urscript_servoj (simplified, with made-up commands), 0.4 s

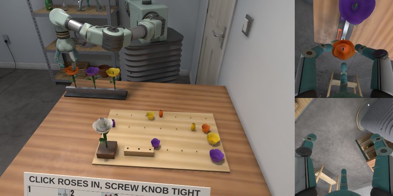R joints -1 136 7 108 -74 97 79, 349 -401 343, 0 0 -100, 0 100 0, 142, tips 0 -82 147, 71 41 147, -71 41 147. L joints 94 40 -80 87 -134 129 111, 548 248 191, 0 0 -100, -35 94 0, 65, tips 0 40 147, 35 -20 146, -35 -20 146. Torso joints 313. Base. Camera 492 1307 672, -28 -76 -58, -94 34 0
right: servoj([-0.0116, 2.3744, 0.1307, 1.8928, -1.2874, 1.6971, 1.3721])
right: rq_move(0)
right: set_thumb([0.000, -0.082, 0.147])
right: set_index([0.071, 0.041, 0.147])
right: set_middle([-0.071, 0.041, 0.147])
left: servoj([1.6460, 0.6960, -1.3925, 1.5170, -2.3399, 2.2552, 1.9424])
left: rq_move(138)
left: set_thumb([0.000, 0.040, 0.147])
left: set_index([0.035, -0.020, 0.146])
left: set_middle([-0.035, -0.020, 0.146])
set_torso([0.313])
set_base([0.000, 0.000, 0.0000])

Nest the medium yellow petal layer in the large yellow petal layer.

left: servoj([1.7083, 0.9518, -1.3817, 1.7436, -2.3144, 2.3434, 1.9816])
left: rq_move(139)
set_base([0.000, 0.000, -0.0001])
